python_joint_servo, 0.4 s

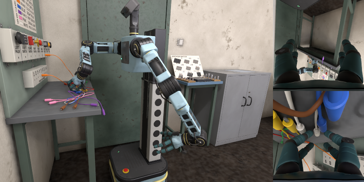R joints 93 7 -117 97 64 -105 60, 464 -110 850, 40 -63 -67, 85 53 1, 25, tips 19 -20 131, 19 21 131, -19 21 131, -19 -21 131. L joints -14 49 -117 41 67 98 -97, 2 366 604, 64 -67 -39, 68 72 -12, 112, tips 19 66 131, 19 -66 131, -19 -66 131, -19 66 131. Torso joints 644. Base. Camera 420 1070 1101, -34 -91 -24, -94 34 2
right.servo_j([1.618, 0.125, -2.036, 1.700, 1.125, -1.835, 1.054])
right.gripper.move(0.025)
right.move_thumb(0.019, -0.020, 0.131)
right.move_index(0.019, 0.021, 0.131)
right.move_middle(-0.019, 0.021, 0.131)
right.move_ring(-0.019, -0.021, 0.131)
left.servo_j([-0.246, 0.859, -2.049, 0.717, 1.165, 1.705, -1.686])
left.gripper.move(0.112)
left.move_thumb(0.019, 0.066, 0.131)
left.move_index(0.019, -0.066, 0.131)
left.move_middle(-0.019, -0.066, 0.131)
left.move_ring(-0.019, 0.066, 0.131)
torso.move(0.644)
base.move(0.000, 0.000, 0.000)

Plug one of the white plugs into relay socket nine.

right.servo_j([1.607, 0.122, -2.043, 1.691, 1.116, -1.824, 1.054])
right.gripper.move(0.026)
right.move_thumb(0.019, -0.021, 0.131)
left.servo_j([-0.244, 0.862, -2.050, 0.721, 1.164, 1.704, -1.687])
